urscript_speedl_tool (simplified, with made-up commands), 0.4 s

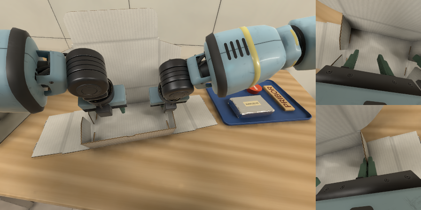R 22 364 370, -8 86 51, 99 0 17, 3. L -147 341 315, -7 92 39, 98 0 17, 55. Base. Head -10 45. Camera 1209, 0 71 71, 100 0 0

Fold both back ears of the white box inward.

right: speedl(in_tool([0.000, 0.000, 0.000, 0.00, 0.00, 0.00]), a=5)
right: rq_move(243)
left: speedl(in_tool([-0.021, -0.154, -0.059, 0.00, 0.37, 0.00]), a=5)
left: rq_move(151)
set_base([0.000, 0.000, 0.000])
set_head([0.00, 0.00])
